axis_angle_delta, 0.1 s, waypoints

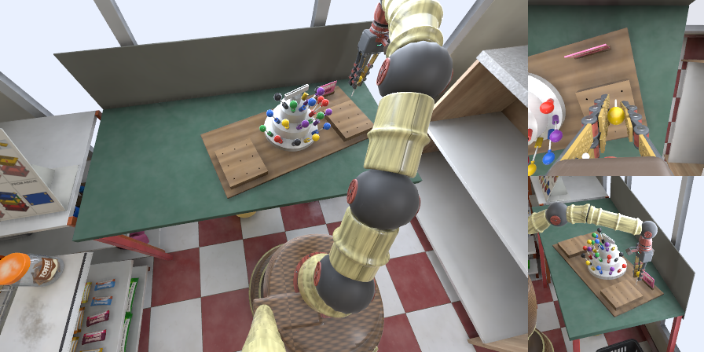R 717 -265 153, -6 3 -100, 13 -99 -4, 21. Camera 43 181 718, 46 -5 -88, -11 -99 0

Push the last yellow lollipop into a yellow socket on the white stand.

position: -0.2 0.8 1.4; rotation: 0.23 0.37 -0.90 5.3; gripper: 1.2
